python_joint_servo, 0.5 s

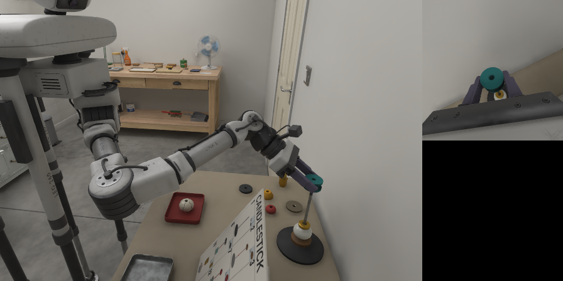R joints 62 83 -80 109 38 -76 -117, 884 -120 233, 79 -23 -57, -28 -96 1, 45. Torso joints 666. Base. Camera 695 -685 617, -13 89 -44, 99 14 0
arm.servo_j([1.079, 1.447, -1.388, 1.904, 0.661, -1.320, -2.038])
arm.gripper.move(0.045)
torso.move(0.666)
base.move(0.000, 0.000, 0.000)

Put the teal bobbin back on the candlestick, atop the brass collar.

arm.servo_j([1.086, 1.396, -1.444, 1.901, 0.590, -1.283, -2.019])
arm.gripper.move(0.035)
